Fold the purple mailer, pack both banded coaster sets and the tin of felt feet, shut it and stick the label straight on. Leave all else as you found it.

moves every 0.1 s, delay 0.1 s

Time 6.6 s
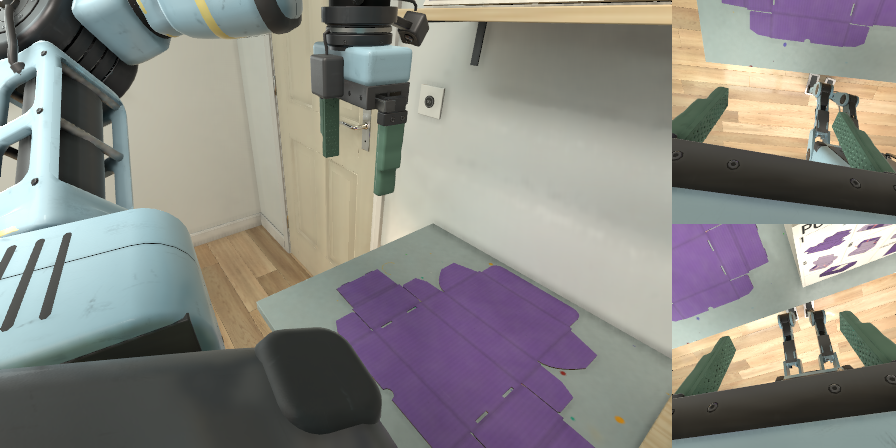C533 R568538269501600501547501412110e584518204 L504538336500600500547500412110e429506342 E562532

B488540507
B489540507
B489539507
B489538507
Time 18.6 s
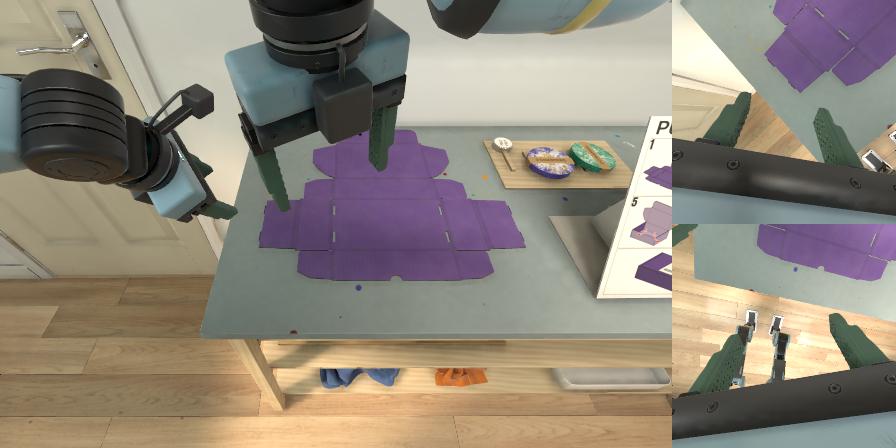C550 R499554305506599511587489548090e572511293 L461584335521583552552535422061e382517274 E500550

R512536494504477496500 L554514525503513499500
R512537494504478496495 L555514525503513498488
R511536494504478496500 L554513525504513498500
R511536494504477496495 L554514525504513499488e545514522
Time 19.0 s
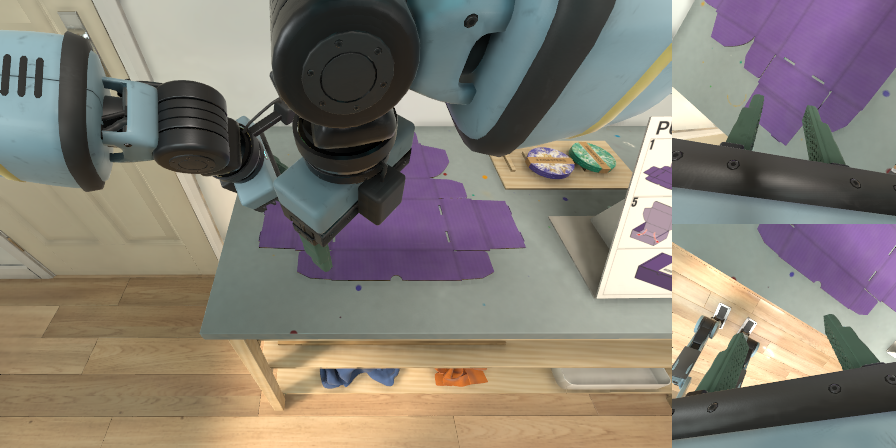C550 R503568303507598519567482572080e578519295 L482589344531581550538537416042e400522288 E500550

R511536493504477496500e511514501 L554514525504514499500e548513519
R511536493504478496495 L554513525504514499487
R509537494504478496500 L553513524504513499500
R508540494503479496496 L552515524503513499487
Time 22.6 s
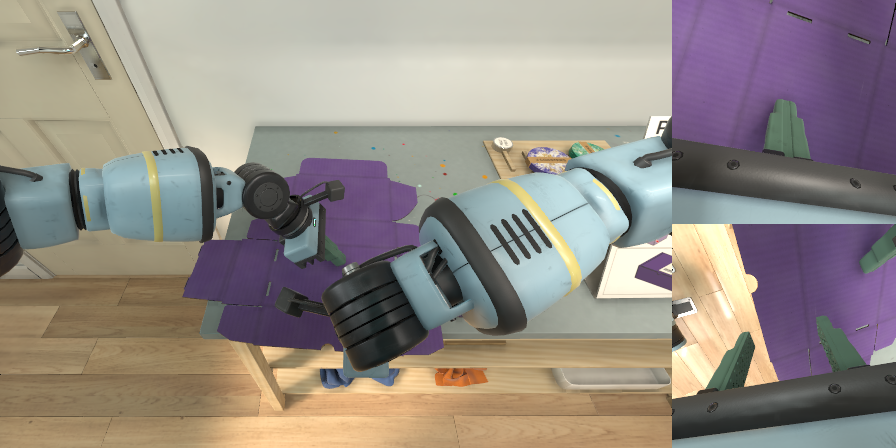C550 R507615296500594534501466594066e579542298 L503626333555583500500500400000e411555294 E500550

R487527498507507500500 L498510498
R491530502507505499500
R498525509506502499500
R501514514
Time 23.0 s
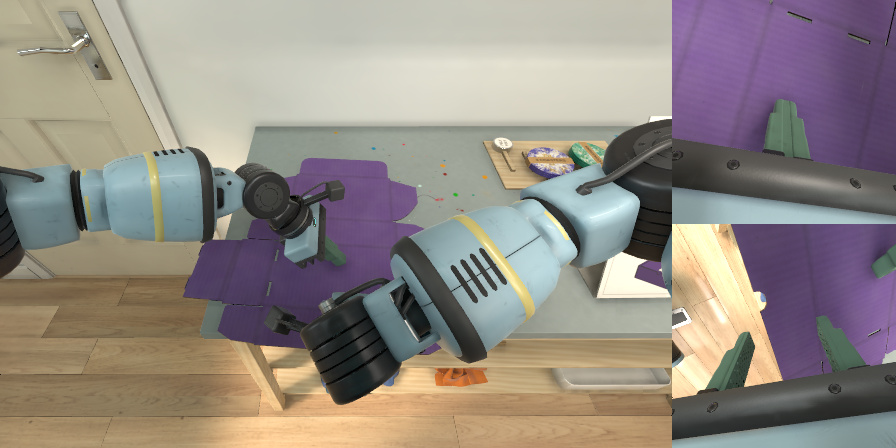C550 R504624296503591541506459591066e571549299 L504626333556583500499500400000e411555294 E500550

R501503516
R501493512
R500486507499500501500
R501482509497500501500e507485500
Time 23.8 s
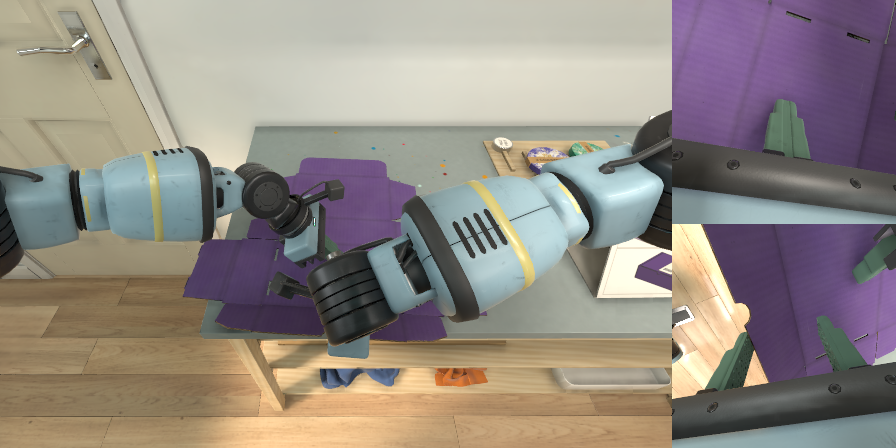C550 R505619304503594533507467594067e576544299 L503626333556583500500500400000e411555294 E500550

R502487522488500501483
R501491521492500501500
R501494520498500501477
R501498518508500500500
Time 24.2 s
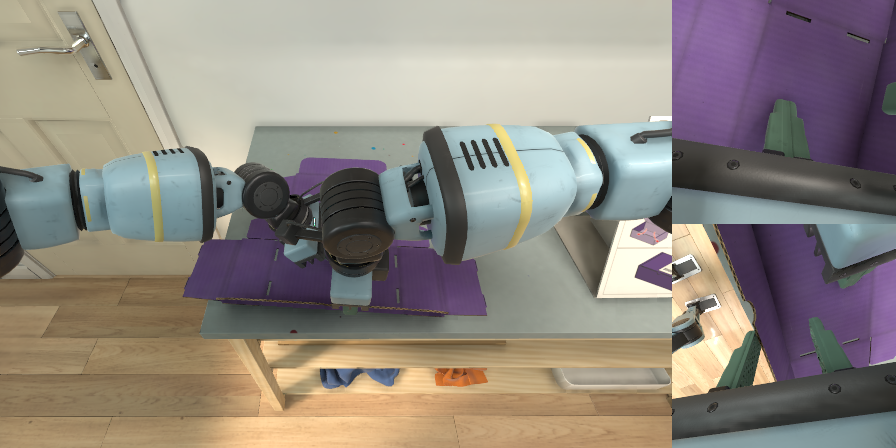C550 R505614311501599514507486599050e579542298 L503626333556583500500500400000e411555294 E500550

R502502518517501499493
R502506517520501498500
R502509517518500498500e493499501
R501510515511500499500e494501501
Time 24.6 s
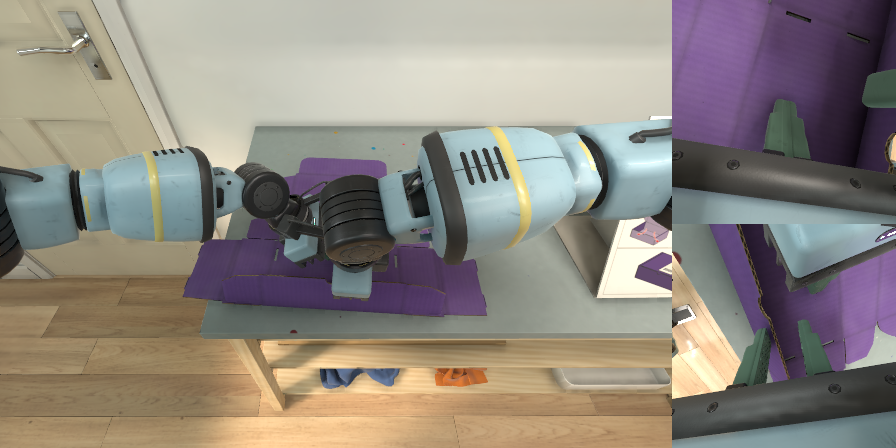C550 R506614318503594533507467594030e579541298 L503626333556583500500500400000e411555294 E500550

R501510512
R501508507501500500500
R501501501500500500486
R504481489
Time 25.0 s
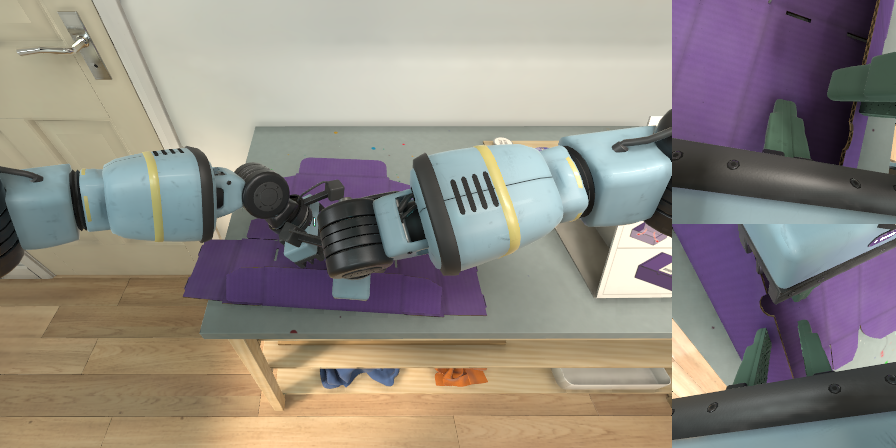C550 R506617323503591542507458590030e577542298 L503626333556583500500500400000e411555294 E500550

R510463479500500500474
R523466468e526477493
R534482459497499502500e537485488
R540495457491498506500e554497481
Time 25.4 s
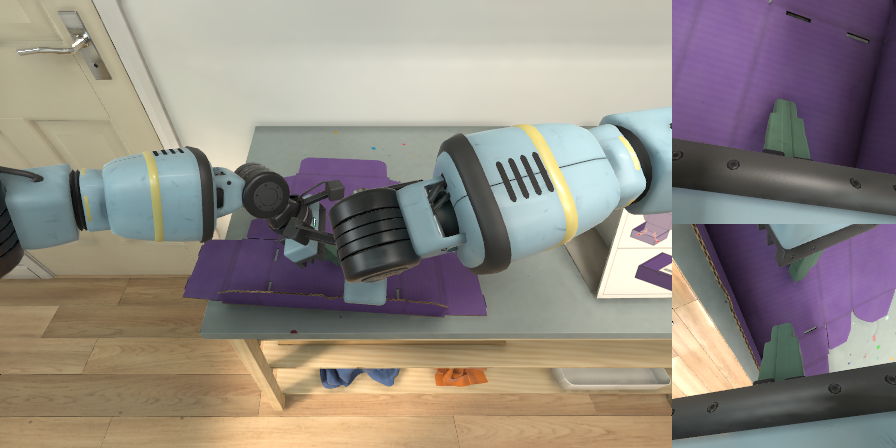C550 R511606314503591542507458590000e584535297 L504626333556583500499500400000e411555294 E500550

R543504457485497511500e568506469
R545508457482496513500
R541506460483497513500
R524505474489498508500
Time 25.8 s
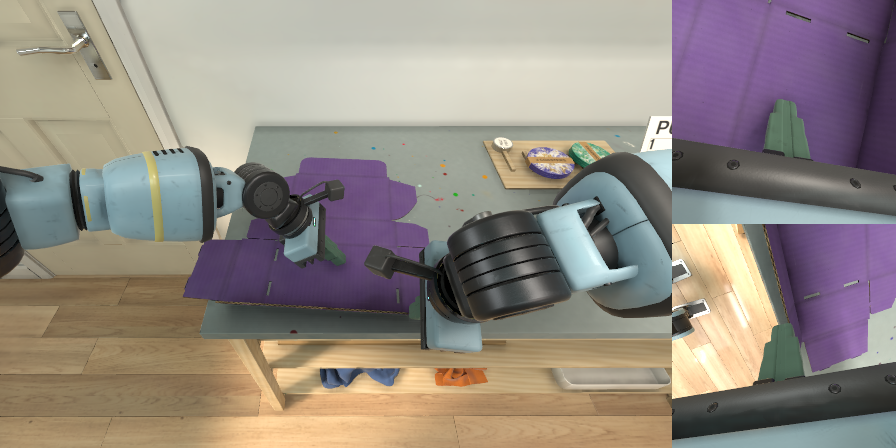C550 R529606295488596525508476597000e612536283 L503627333556583500499500400000e411555294 E500550

R507501492496499503500
hold
hold
hold
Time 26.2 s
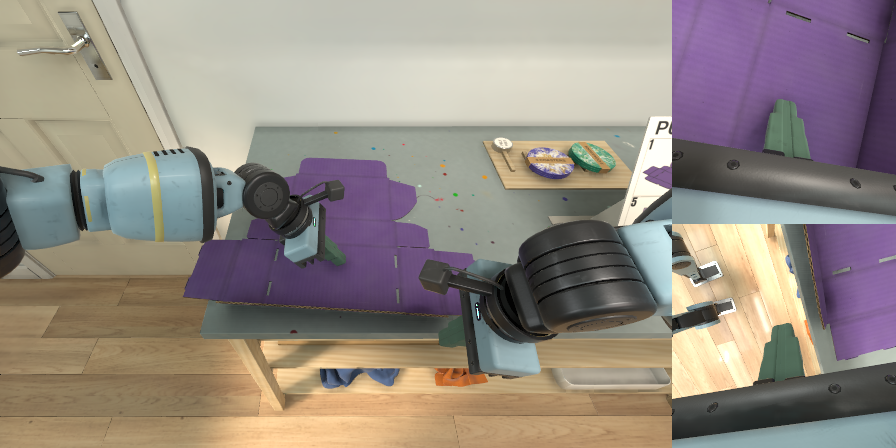C550 R536607289480597515508486599000e622538274 L504627333556583500499500400000e411555294 E500550

hold
R500501501
R501501501
hold
hold
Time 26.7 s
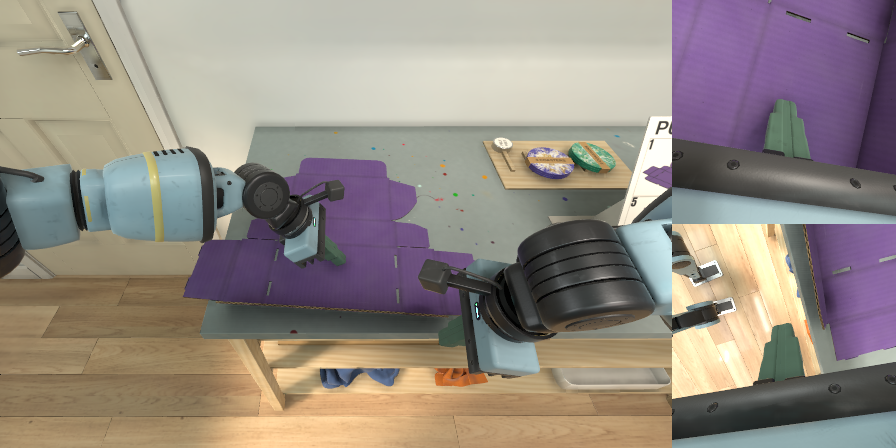C550 R536607289480597515508486599000e622538275 L503627333556583500499500400000e411555294 E500550

hold
R501520510504499499500
R502539519508499499500
R502542520509500500500e495525503
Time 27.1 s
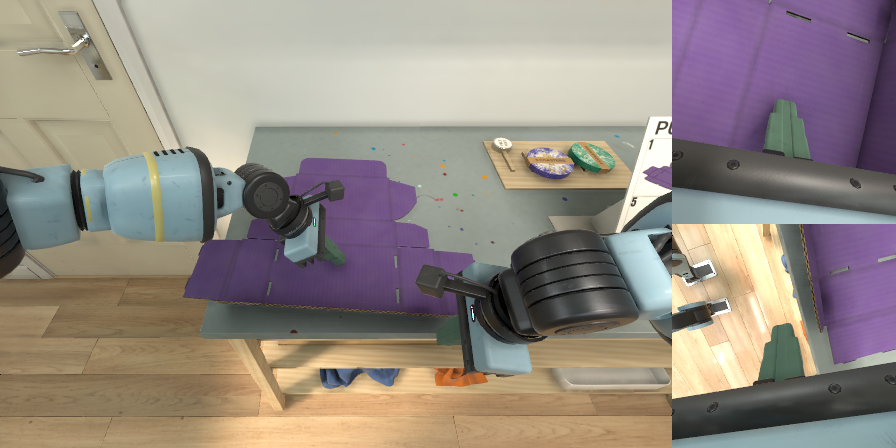C550 R536613292481596519507482598000e622540275 L503627333556583500499500400000e411555294 E500550

R502535517508500500500e496520502
R506518517505500500500e501508498
R511500520502500500500
R509490523
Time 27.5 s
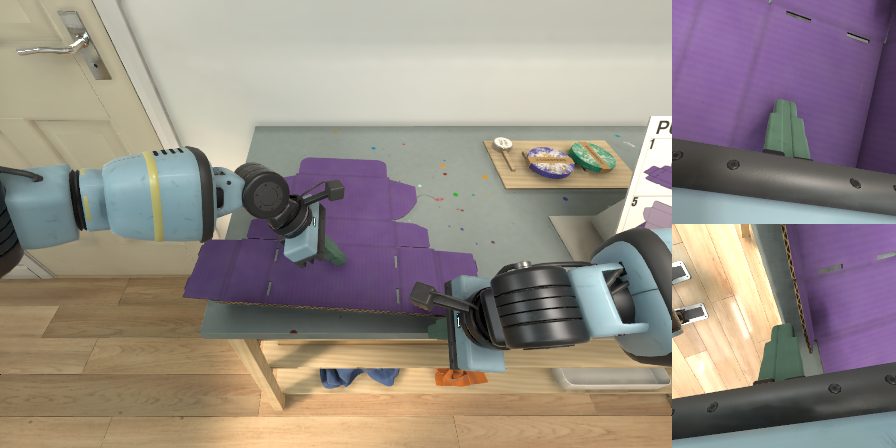C550 R538624299481594528506473596000e621548275 L503626333556583500499500400000e411555294 E500550

R504489525
R497489526
R490490525
R483492522
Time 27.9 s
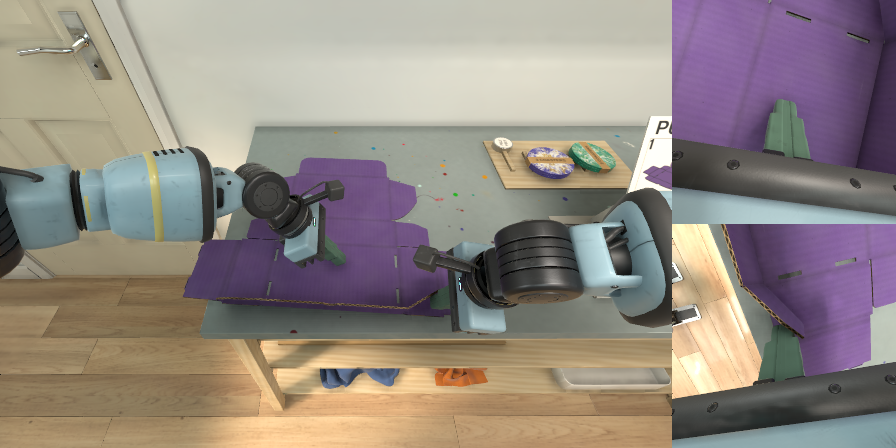C550 R539619310481594528507473596000e621544276 L503626333556583500499500400000e411555294 E500550

R478493518e478493519
R475496512
R473499505
R472502498
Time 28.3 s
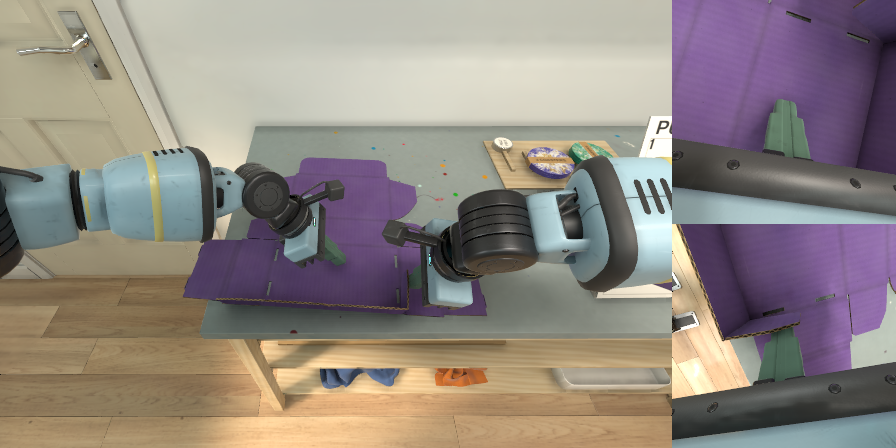C550 R529617316481594528507473596000e612542283 L503626333556583500499500400000e411555294 E500550

R474505493
R479506489
R484506487
R491505491
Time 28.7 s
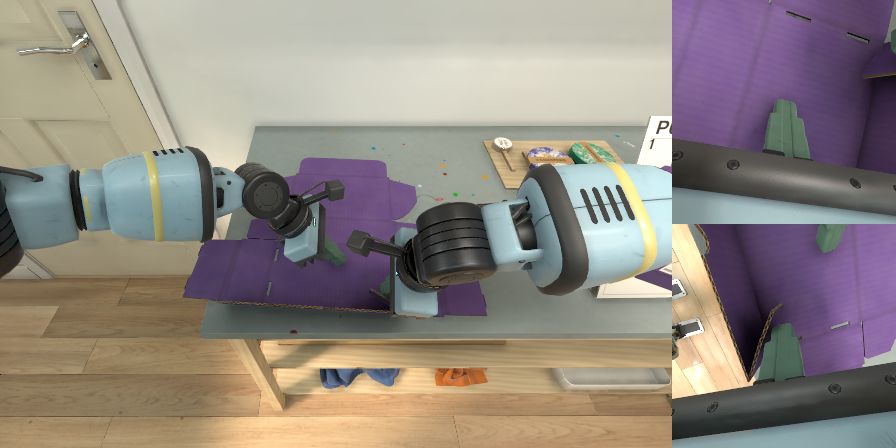C550 R520618313481594528507472596000e603545289 L503626333556583500499500400000e411555294 E500550

R498501498
R506488507
R513473513 L498508497
R518462513e517473490 L499498497
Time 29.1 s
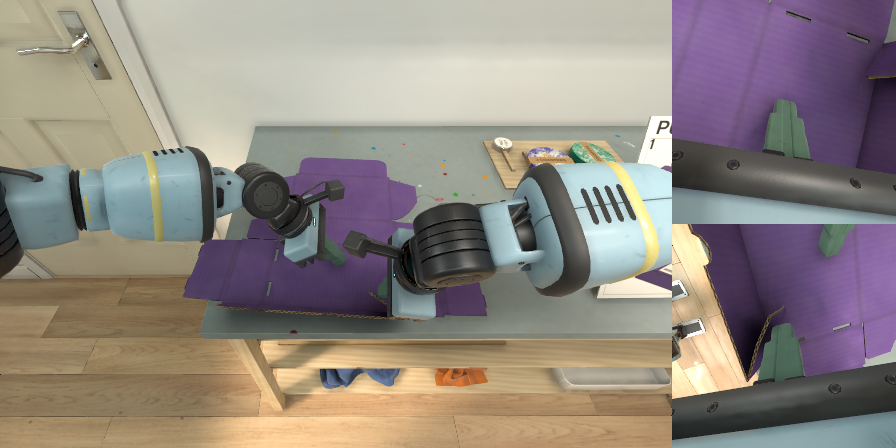C550 R519615313481594528507472596000e603544289 L503626333556583500499500400000e411555294 E500550

R520459511499503500513 L500488495499500501540
R518474513495517501500 L509486486500502498500
R515494515491532503526 L516493477500505496540
R514506516489539503500e496503503 L515503480500505497529
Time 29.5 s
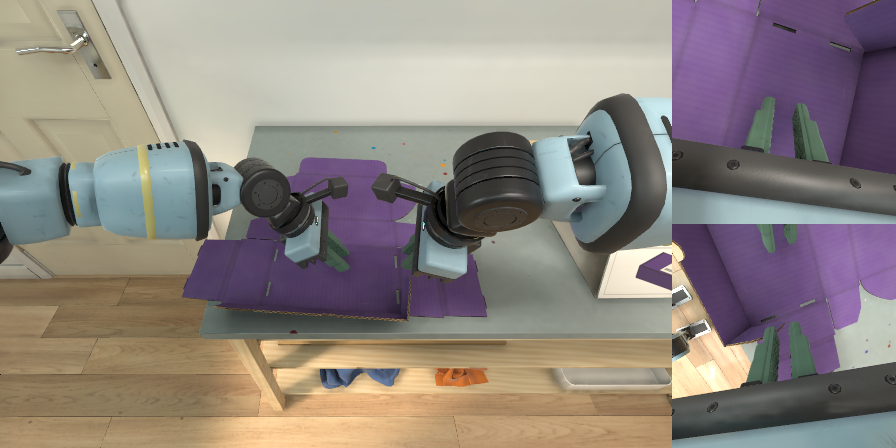C550 R526602317483595528518475595012e609535285 L505622330556583499498500400020e410553294 E500550

R513506517489541503514e494502504 L509506489500503498500
R513506516489541503500e494504504 L503509495
R513506515489541503513e494505504 L500511498
R512505516489541503500e494505504 L500511500
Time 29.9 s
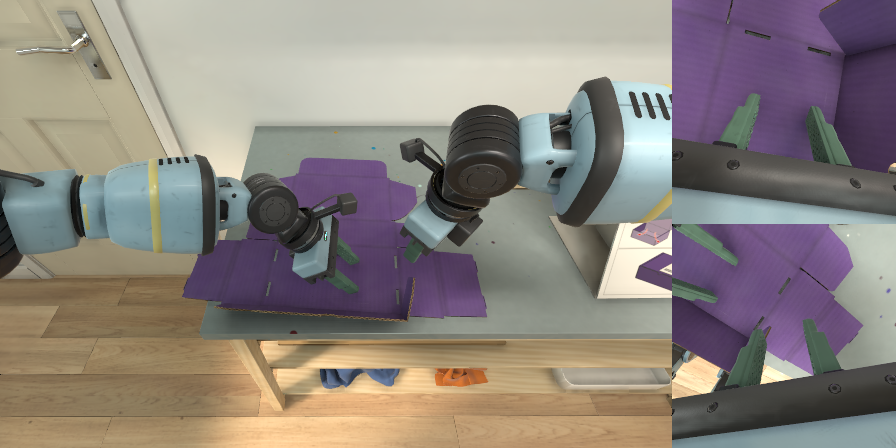C550 R533604325493598517576494564047e607536286 L509625324559581496493500400049e411555294 E500550

R512506517489540503513e495506503 L500510500
R513511523489540503500e493509504 L500510500
R514517531490537503500e490512506
R514527540493524502500e483518509
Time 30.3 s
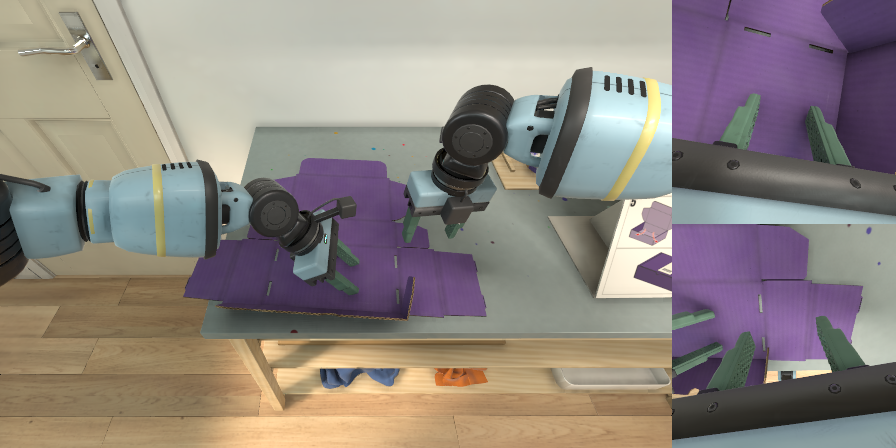C550 R538607333495600505599505516065e604540289 L509627324559580496493500400049e411557294 E500550

R512532544498509501500e478520510
R508522530
R503509511
R501500503501499500500
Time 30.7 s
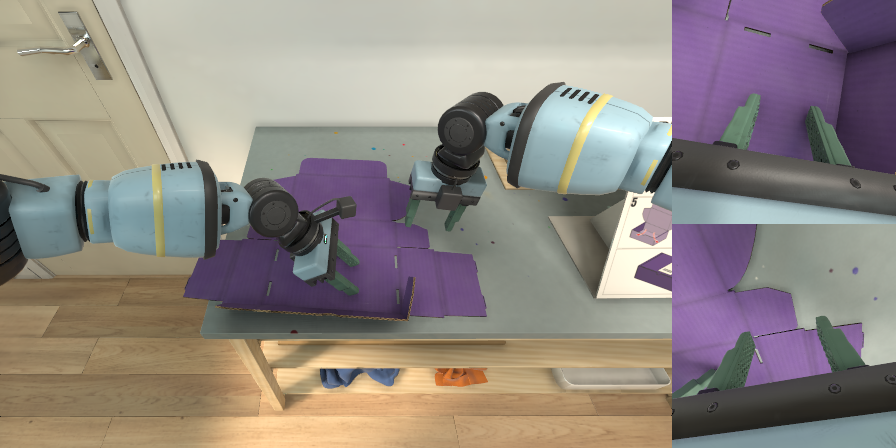C550 R543618349493600500599507493065e597547292 L509627324559580496493500400049e411557294 E500550

hold
R499502502
R495512502500500500500
R491521503
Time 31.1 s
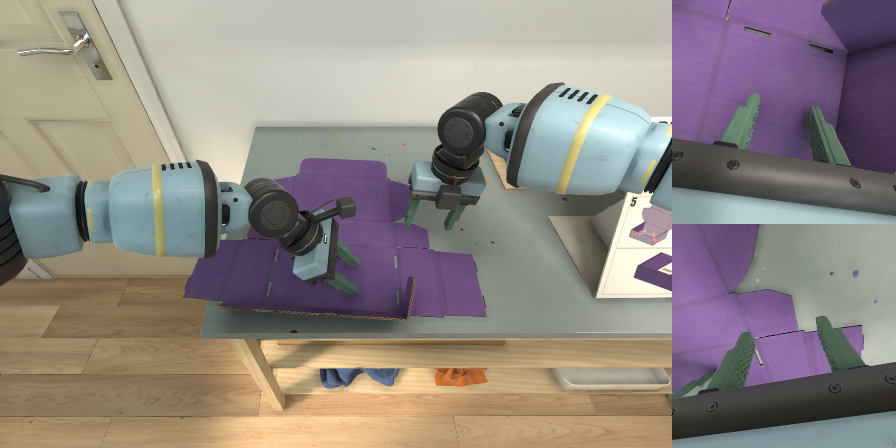C550 R542619349493600501600507493065e597547292 L509627324559580496493500400049e411557294 E500550

R492521502
R495518502
R497516501500500498500
R498513501500500497500
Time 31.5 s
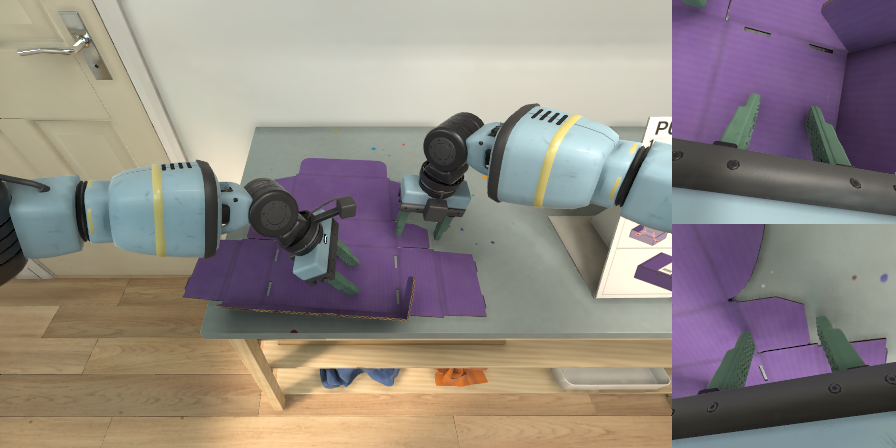C550 R540626350493600500600507493065e593552293 L509627324559580496493500400049e411557294 E500550

R499507501
R500504501
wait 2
R495504502500500502500
R490503502500500503500
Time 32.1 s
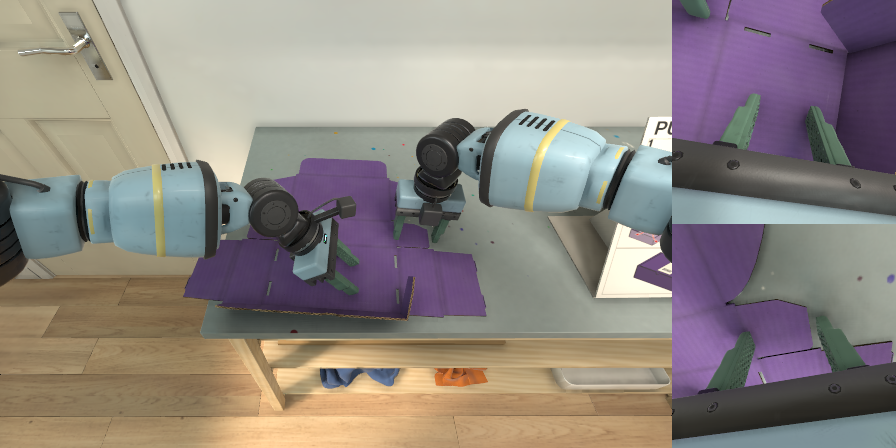C550 R539629350496600501600504493065e590553294 L509627325559580496493500400049e411557294 E500550

R490502502
R493502501
R495501501
R495500501
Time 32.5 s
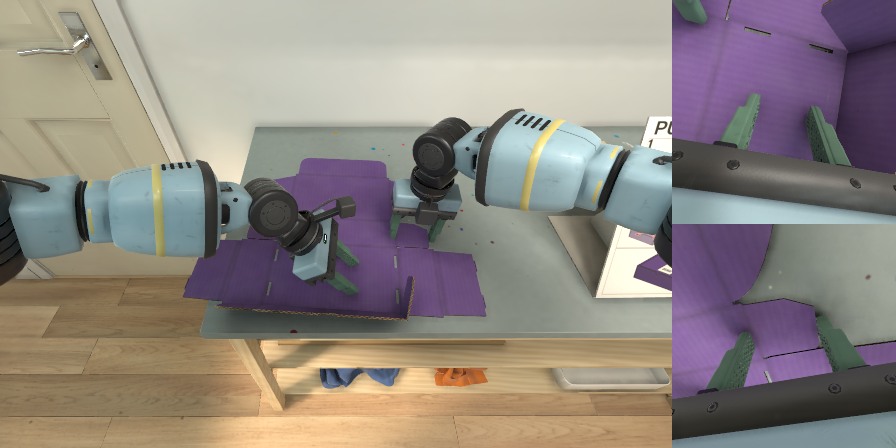C550 R537629350495600501600505492066e589553294 L509627324559581496493500400049e411557294 E500550

R495497501
R495494501e501494501
R493488501 L500510499
R492484501
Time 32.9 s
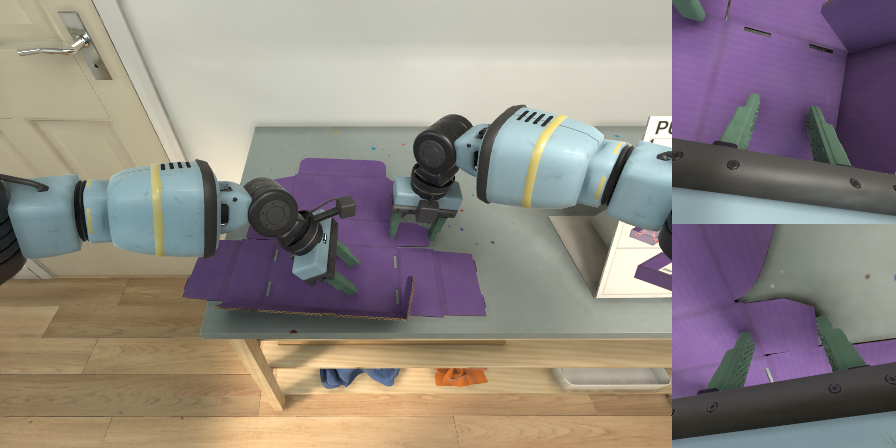C550 R537627350495600501600505493066e589552294 L509626324559581496493500400049e411557294 E500550

R488481501
R485480501
R481482502
R477486502
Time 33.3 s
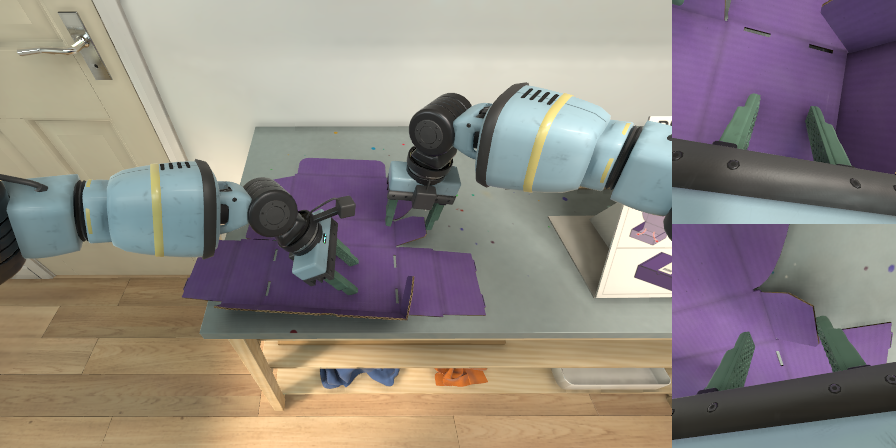C550 R533618350495600501600505493066e589548295 L509626324559581496493500400049e411557294 E500550

R473492503500500504500
R470499503500500507500
R470506503500499513500e496508500
R472513503501499518500
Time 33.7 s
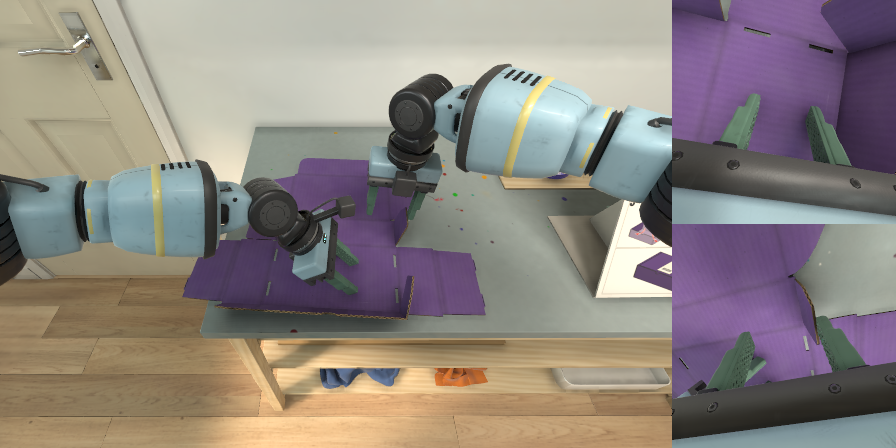C550 R522612352490599501599510492065e583546298 L509627325559581497493501400049e411557294 E500550

R478520503501500520500
R484524503500500520500
R486520503501500518500
R489513502502500514500
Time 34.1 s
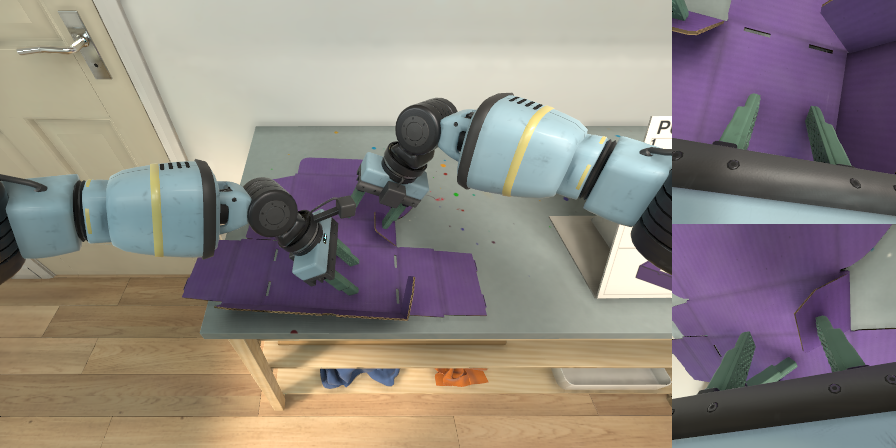C550 R514617351467594502594533493065e585553295 L509626324559580496493500400049e411557294 E500550

R493512501501500508500
R498506501500500502495
R506495500499500492500
R515486499498500483493
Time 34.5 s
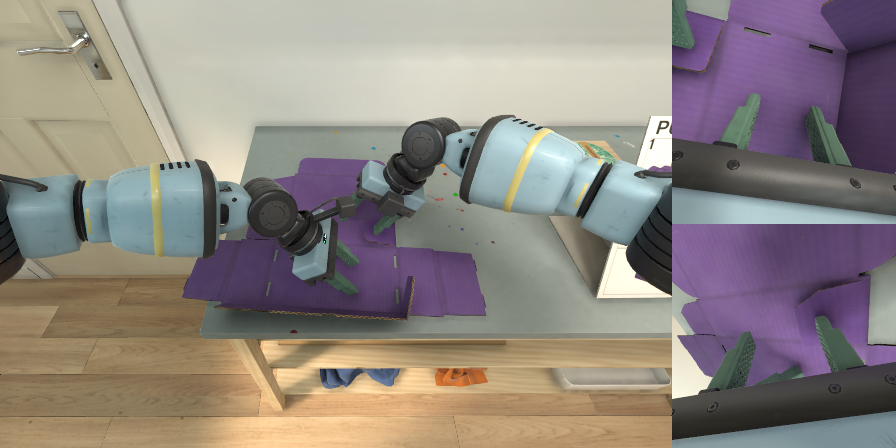C550 R511621352457590503590543493060e587559294 L509626324559580496493500400049e411557294 E500550

R525488499498499478493e491472507
R534497500497499476493e490477505
R538506508494500479493e483490504
R534512514492500484493e474500505
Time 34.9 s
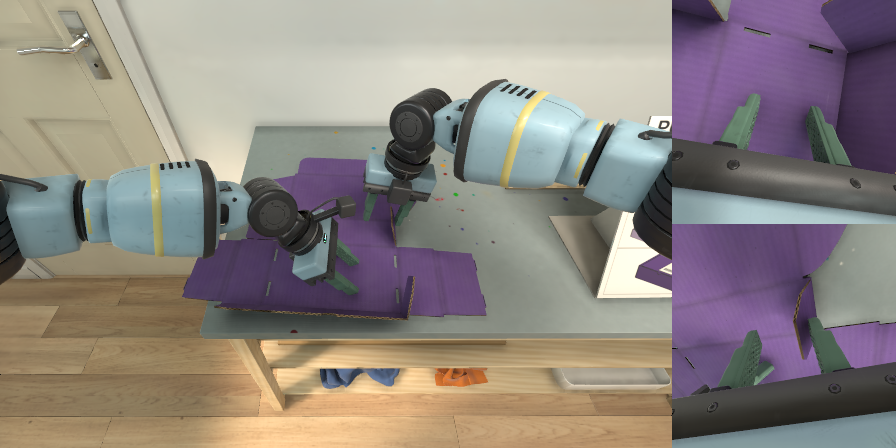C550 R523617352488599500599512493046e583549297 L509626324559580496493500400049e411557294 E500550

R520512510494499491493
R505507503498499497493
R499504501500500499493
R499502501500500500493
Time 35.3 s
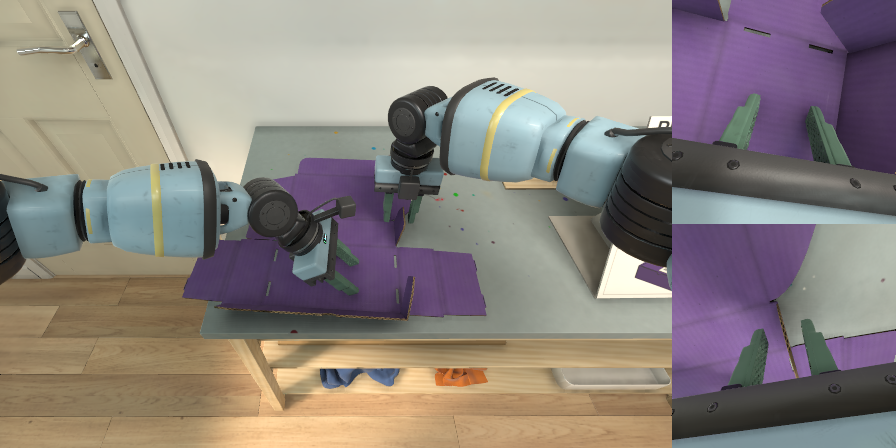C550 R530621355500600493600500493032e575550298 L509626324559580496493500400049e411557294 E500550

R500501501500500500493
R501501501500500500493
R501501501500500500493
R501501501500500500493
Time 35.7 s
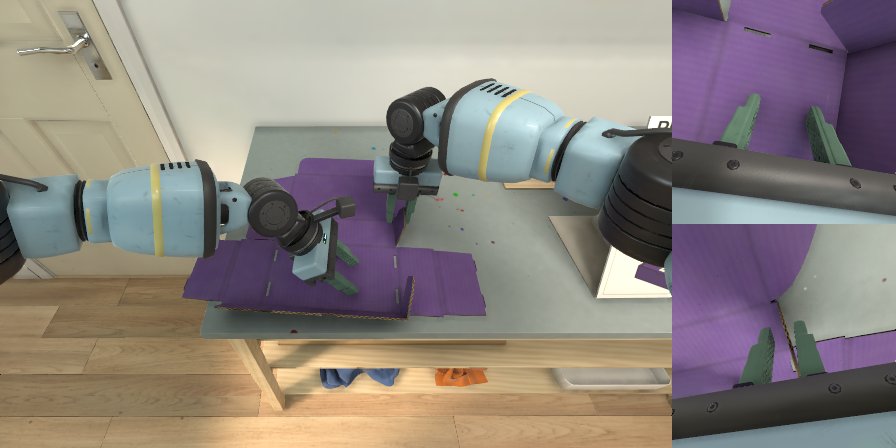C550 R530621355500600493600500493018e575550298 L509626324559580496493500400049e411557294 E500550

R500501501500500500493
R500501501500500500494
R500501501499500500496
R500501501499500501497
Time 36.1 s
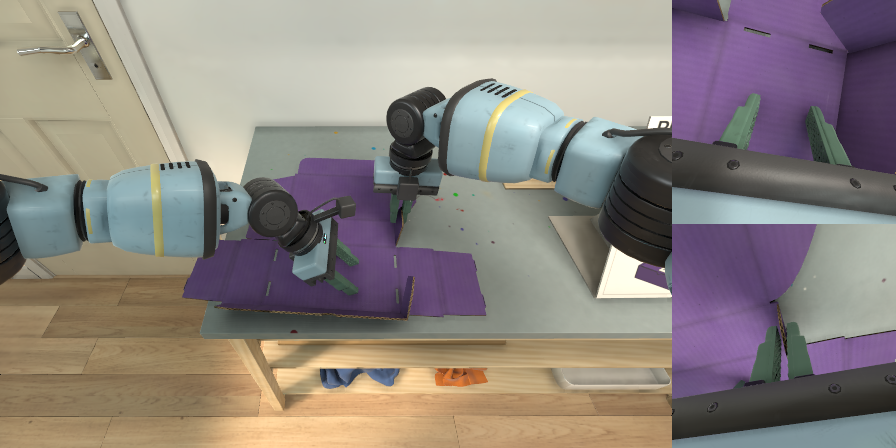C550 R530621355500600493600500493005e575550298 L509626324559580496493500400049e411557294 E500550

R500501501500500500497
hold
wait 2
R501501501500501500504
hold
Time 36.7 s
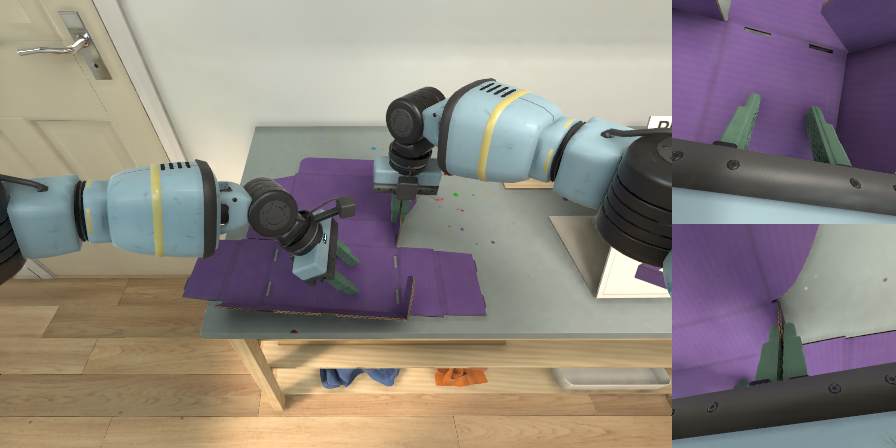C550 R530621355500600493600500493002e575550298 L509626324559580496493500400049e411557294 E500550

hold
R501501501500500500500
hold
hold
R501495493504500499500
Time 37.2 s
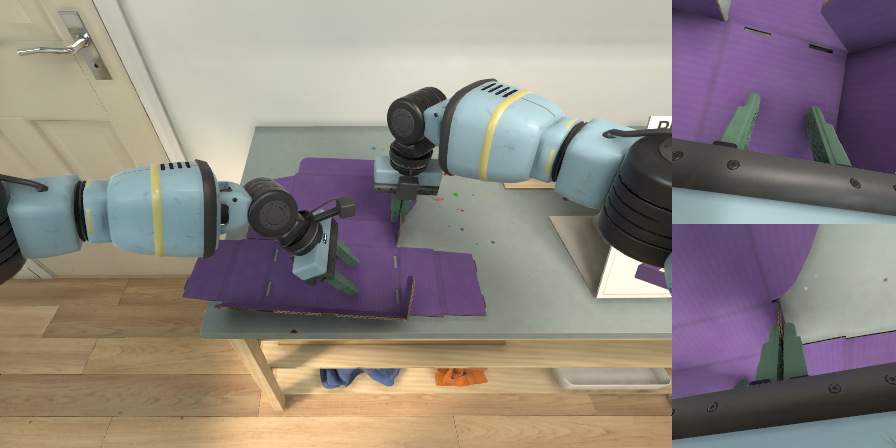C550 R530621355499600493600500493002e575550298 L509626324559580496493500400049e411557294 E500550

R500489485509500499500
R499487477509500499500
R497489473508500499500
R495494471508499499504
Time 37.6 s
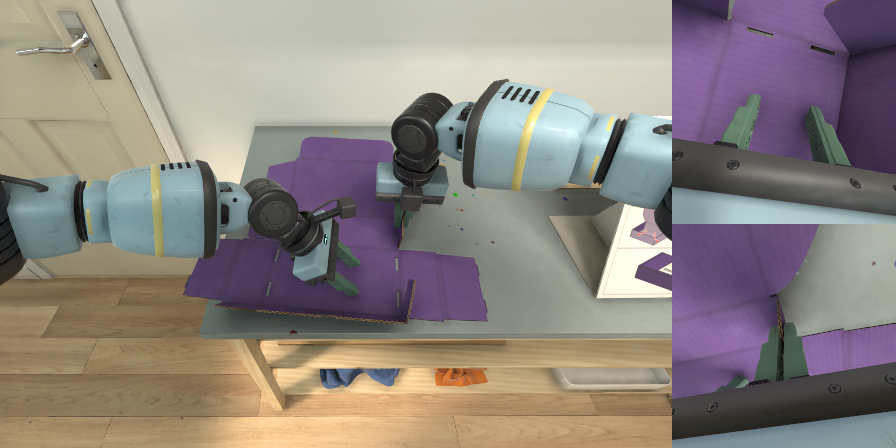C550 R530618350501600506600500492003e585546296 L509626323559580495492500400048e411557294 E500550

R495500470508498500500
R495507469507498500500e514496495
R495514471507498499500
R495521474505498499500
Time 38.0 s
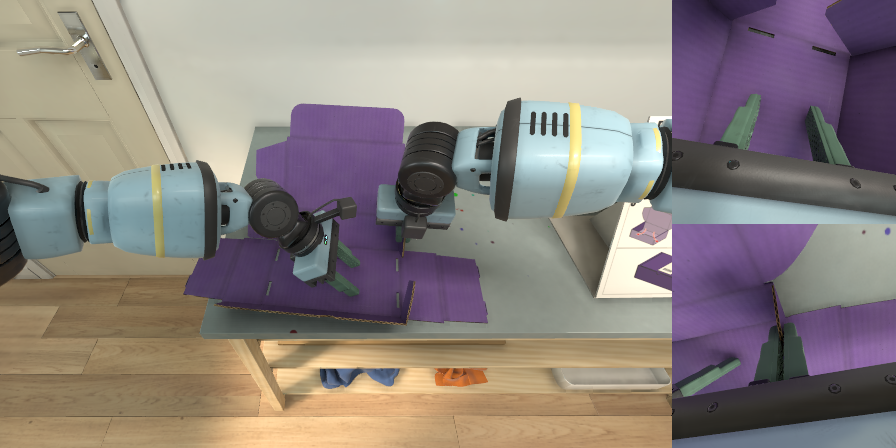C550 R529617339502597525600500491003e594542293 L509626324560580496492500400048e411557294 E500550

R496524478502498500500
R497520486500498500500
hold
hold
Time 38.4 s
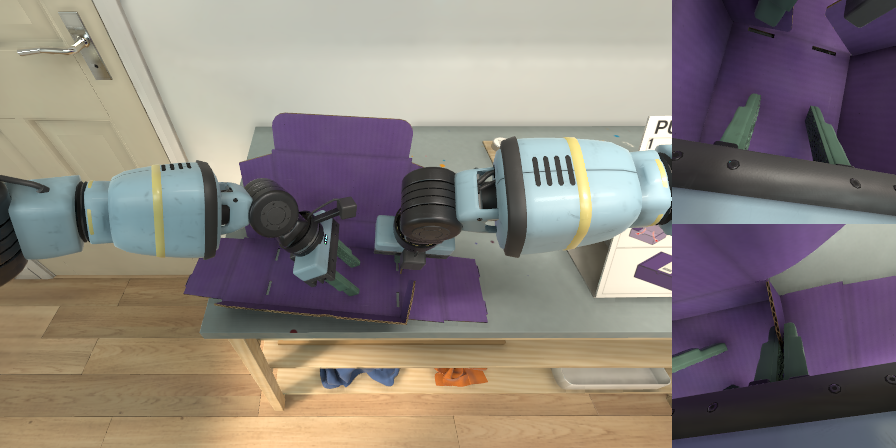C550 R529621332502595532600500492003e597544293 L509626324560580496492500400048e411557294 E500550

hold
R498513497495500500500
R498519495493501501500 L497506502500499502493
R498522495492501501500 L490487501501499505500e495479502
